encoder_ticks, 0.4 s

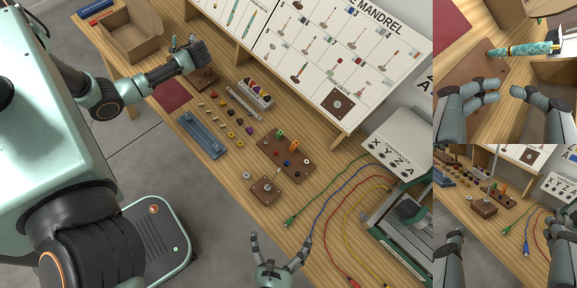R joints -41 58 102 -14 25 119, 408 -352 104, 75 55 -36, 66 -65 38, 126, tips 0 -75 146, 12 74 147, -12 74 147. L joints 14 -2 83 -46 -82 -126, 550 387 77, 23 69 -68, 50 52 70, 13, tips 0 15 129, 12 -14 131, -12 -14 131. Torso joints 841. Base. Camera 170 -336 927, 27 35 -90, 84 -54 4
1580,2709,3208,1889,2328,3400,126,0,-75,146,12,74,147,-12,74,147,2211,2028,2991,1521,1115,618,13,0,15,129,12,-14,131,-12,-14,131,841,0,0,2048

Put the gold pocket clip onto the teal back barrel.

1579,2709,3208,1890,2328,3399,126,0,-75,146,12,74,147,-12,74,147,2328,2093,2904,1732,970,902,13,0,16,129,12,-14,131,-12,-14,131,841,0,0,2048
